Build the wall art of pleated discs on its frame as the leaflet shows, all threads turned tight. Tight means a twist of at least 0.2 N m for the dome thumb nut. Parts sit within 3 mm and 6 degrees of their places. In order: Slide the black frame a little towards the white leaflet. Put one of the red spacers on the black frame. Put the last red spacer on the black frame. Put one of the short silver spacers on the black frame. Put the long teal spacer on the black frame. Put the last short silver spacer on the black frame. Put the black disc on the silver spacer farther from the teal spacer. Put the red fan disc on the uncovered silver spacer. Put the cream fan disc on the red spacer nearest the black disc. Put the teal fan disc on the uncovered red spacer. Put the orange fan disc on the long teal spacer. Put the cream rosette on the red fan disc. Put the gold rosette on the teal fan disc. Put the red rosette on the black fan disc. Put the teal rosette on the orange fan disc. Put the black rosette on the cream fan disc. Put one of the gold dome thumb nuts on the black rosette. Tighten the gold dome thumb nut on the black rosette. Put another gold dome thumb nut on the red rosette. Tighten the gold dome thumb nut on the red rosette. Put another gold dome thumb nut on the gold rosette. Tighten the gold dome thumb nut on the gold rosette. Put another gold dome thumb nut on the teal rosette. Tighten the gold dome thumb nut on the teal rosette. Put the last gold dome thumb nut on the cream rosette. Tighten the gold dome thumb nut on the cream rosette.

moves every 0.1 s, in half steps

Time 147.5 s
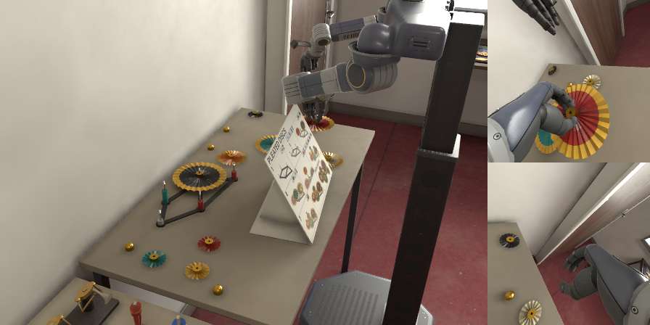C530 R568687745500600500484501599027t515526624i524568625m506568625r490540566l479539559e650620716 L569711694500600500549499413016t515469624i524438625m506437625r490458556l478459551e541644604

L407444494501498502500
L408446491
L407444490500498500500e454472470
L409444486e456470469
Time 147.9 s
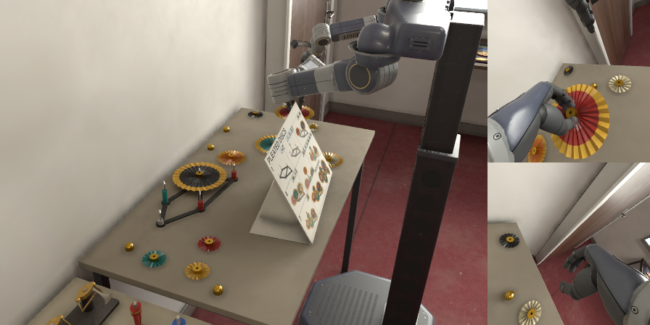C530 R568687745500600500484500599027t515526624i524568625m506568625r490540566l479539559e650620716 L551701693500600500550500413016t515469624i524438625m506437625r490457556l478458551e529639597

L409442481500498500500e459472467
L411442477e462474465
L413442473500496500500e465472465
L416442464
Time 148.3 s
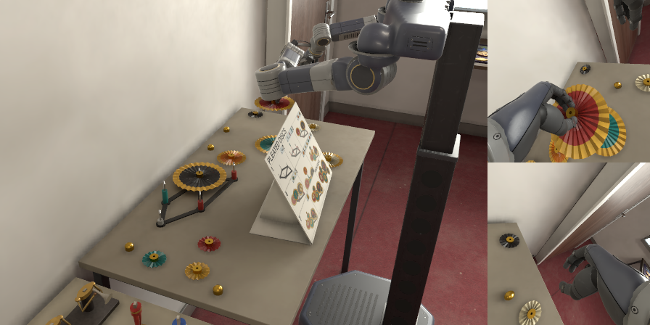C530 R568687745500600500484500599027t515526624i524568625m506568625r490540566l479539559e650620716 L528687689500600500551500414016t515469624i524438625m506437625r490457556l478458551e521633589

L418440459500496500500
L422440451500494500500
L428442442500494500500e469476446
L434444433500494500500e470476441
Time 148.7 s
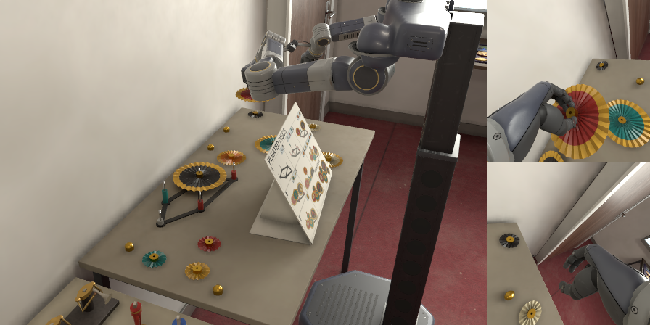C530 R568687745500600499484501599027t515526624i524568625m506568625r490540566l479539559e650620716 L511674678500600500554500416016t515469624i524438625m506437625r490457556l478458551e513628577

L442446426500492500500e474480436
L449452416500492500500e477484429
L457458409500492500500e482488421
L462464403500490500500e488494420
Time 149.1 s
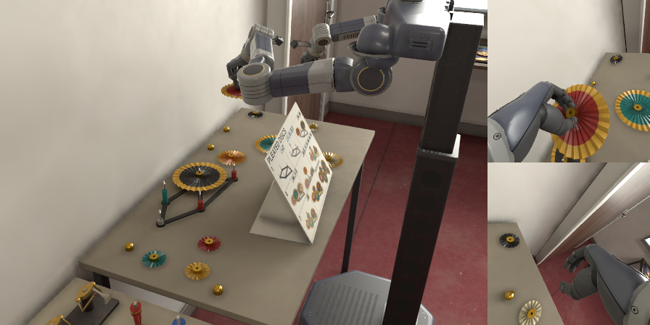C530 R568687745500600499484501599027t515526624i524568625m506568625r490540566l479539559e650620716 L499664661500600500559500420016t515469624i524438625m506437625r490457556l478458551e508624561

L469472398500488500500e494498418
L474480395498488501500e499498412
L477486393497488499500e505500410
L479494392499488498500e514508412
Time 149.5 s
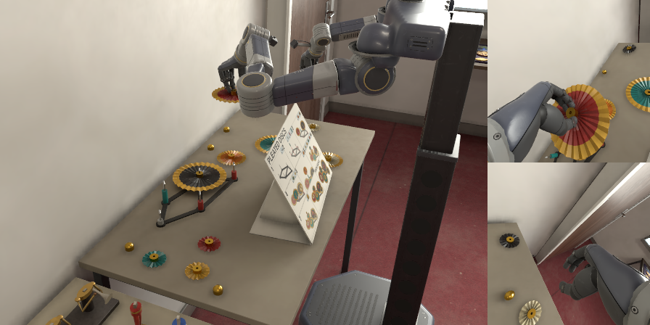C530 R568687744500600500484501599027t515526624i524568625m506568625r490540566l479539559e650620716 L492659638500600500567500425016t515469624i524438625m506437625r490457556l478458551e508624541

L477500393500488500500e522512409
L476506394500486500500e528514412
L474514395499486498500e535516415
L469520398499486498500e541522420
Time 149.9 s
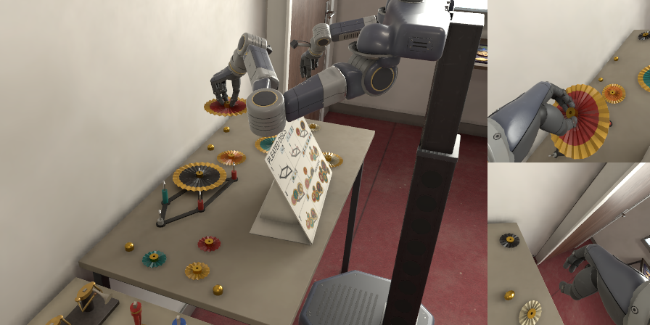C530 R568687744500600500484500599027t515526624i524568625m506568625r490540566l479539559e650620716 L487661615500600500574500433016t515469624i524438625m506437625r490457556l478458551e514628520

L464524402500486500500e545522427
L459530405498486501500t500487497e545522437
L454534408498486501500e545520444
L449540412500486500500e544522454
